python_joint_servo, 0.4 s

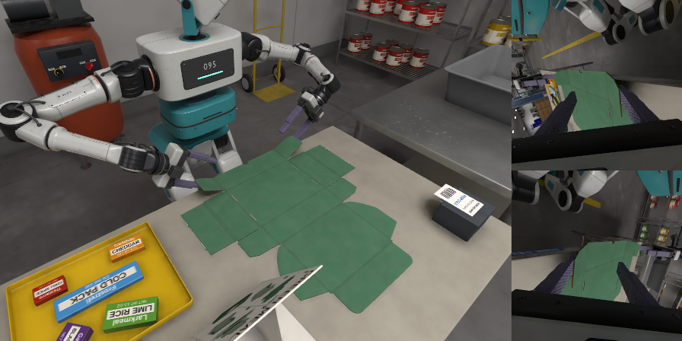R joints 74 86 -95 129 -53 43 -161, 315 -154 69, 3 79 -61, 3 61 79, 87. L joints -2 73 -6 117 -59 70 -164, 332 209 70, -3 -79 -61, 3 61 -79, 87. Torso joints 281. Base. Camera 999 -524 734, -58 49 -65, 64 76 1
right.servo_j([1.291, 1.497, -1.660, 2.252, -0.933, 0.758, -2.808])
right.gripper.move(0.087)
left.servo_j([-0.040, 1.274, -0.111, 2.048, -1.036, 1.225, -2.859])
left.gripper.move(0.087)
torso.move(0.281)
base.move(0.000, 0.000, 0.000)

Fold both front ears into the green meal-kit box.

right.servo_j([1.351, 1.418, -1.642, 2.315, -1.205, 0.804, -2.466])
right.gripper.move(0.023)
left.servo_j([0.139, 1.265, -0.248, 2.136, -1.213, 1.245, -2.661])
left.gripper.move(0.024)
